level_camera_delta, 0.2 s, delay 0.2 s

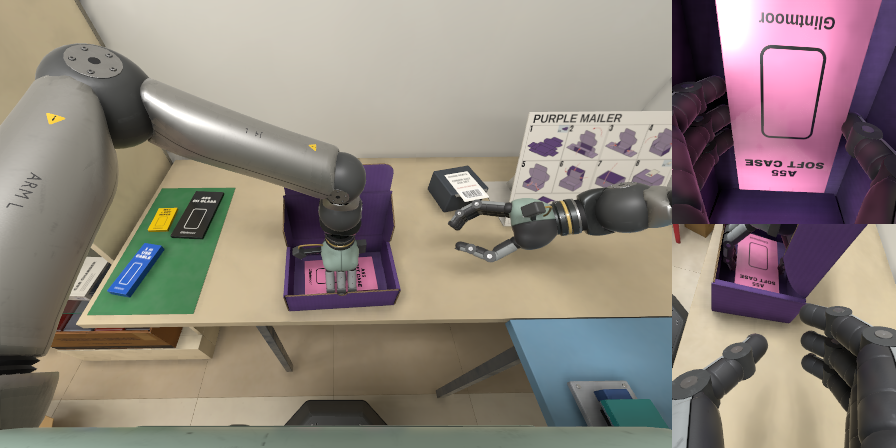R 250 422 325, -83 53 19, -7 -43 90, 26, tips 0 -22 145, 23 21 147, 0 21 147, -23 21 147. L 7 570 316, 0 100 1, -6 -1 100, 85, tips 0 55 145, 23 -52 148, 0 -48 147, -23 -47 146. Base. Head 0 50. Camera 592, 0 77 64, 100 0 0

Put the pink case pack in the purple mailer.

R500500500500500500501t500500500i500501500m500499500r500500500 L500505500500500500502t500501500i500498500m500499500r500499500 B500500500
